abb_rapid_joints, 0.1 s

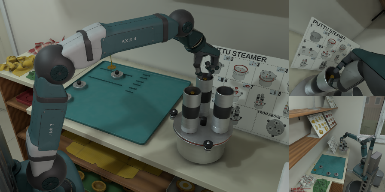R joints 0 8 81 53 0, 616 17 276, 2 0 -100, 100 0 2, 10, tips 15 29 124, 15 64 125, 6 45 70. Torso joints 474. Base. Camera 60 -690 781, 35 75 -56, 90 -43 -2
MoveAbsJ [-0.2,8.0,81.1,52.7,-0.1], vmax, fine, tool0;
g_MoveTo 9.6;
Set_thumb [15.4,29.5,123.6];
Set_index [15.4,63.6,125.1];
Set_middle [6.4,44.7,69.7];
Set_torso [474.3];
Set_base [0.0,0.0,0.0];

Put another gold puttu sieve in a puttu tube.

MoveAbsJ [-1.7,7.8,80.0,54.1,1.4], vmax, fine, tool0;
g_MoveTo 15.9;
Set_thumb [15.4,26.1,124.0];
Set_index [15.4,68.6,125.0];
Set_middle [6.4,44.6,71.7];
